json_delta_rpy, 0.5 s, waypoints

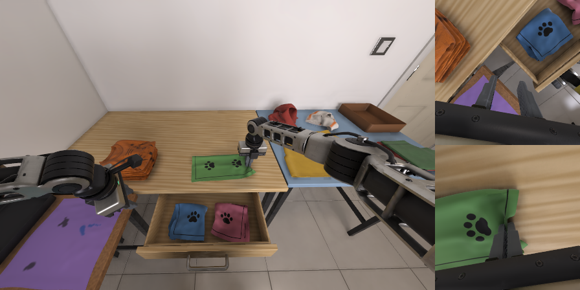R 568 -143 814, 0 3 -100, 6 -100 -3, 3. L 338 259 923, 27 0 -96, -82 -52 -23, 36. Base. Head 0 42. Camera 123 0 1329, 74 0 -67, 0 -100 0

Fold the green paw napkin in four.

{"right": {"position": {"x": -1.2, "y": 10.4, "z": 18.7}, "rotation": {"roll": -1.1, "pitch": 0.0, "yaw": 0.0}, "grip": 0.00}, "left": {"position": {"x": 0.2, "y": 0.0, "z": 0.3}}, "base": {"forward": 0.1, "left": 0.0, "turn_left": 0.0}, "head": {"pan": -0.1, "tilt": 0.0}}
